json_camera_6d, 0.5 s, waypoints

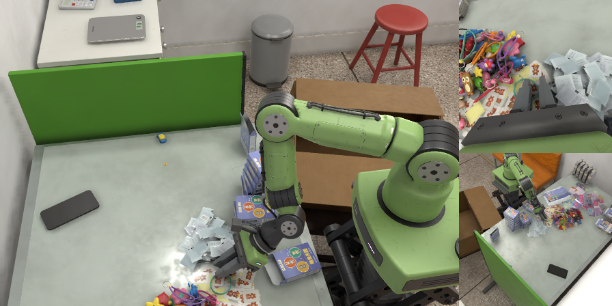R -21 286 1175, -73 57 37, -22 -71 67, 18. Camera 1836, 1 -69 -73
{"arm": {"position": [-0.021, 0.286, 1.175], "rotation": [-0.648, -0.405, -0.645, -0.219, -0.712, 0.667], "gripper": 0.018}}

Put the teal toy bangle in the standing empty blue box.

{"arm": {"position": [-0.025, 0.295, 1.185], "rotation": [-0.646, -0.402, -0.649, -0.229, -0.709, 0.667], "gripper": 0.018}}
